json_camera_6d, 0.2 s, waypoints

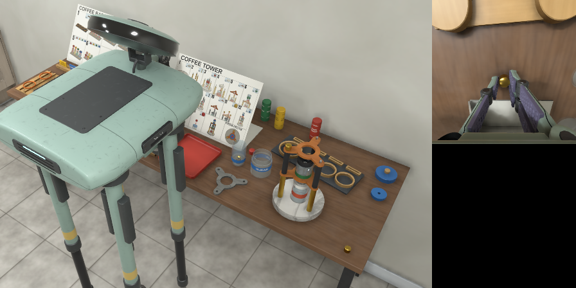R -245 -200 2081, -1 75 66, 55 -55 63, 20. Base. Camera 1253, 2 -75 -66
{"arm": {"position": [-0.245, -0.200, 2.081], "rotation": [-0.836, -0.368, 0.408, 0.549, -0.546, 0.633], "gripper": 0.020}, "base": [0.000, 0.000, 0.000]}

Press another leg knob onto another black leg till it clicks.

{"arm": {"position": [-0.245, -0.211, 2.071], "rotation": [-0.836, -0.369, 0.407, 0.549, -0.547, 0.632], "gripper": 0.009}, "base": [0.000, 0.000, 0.000]}
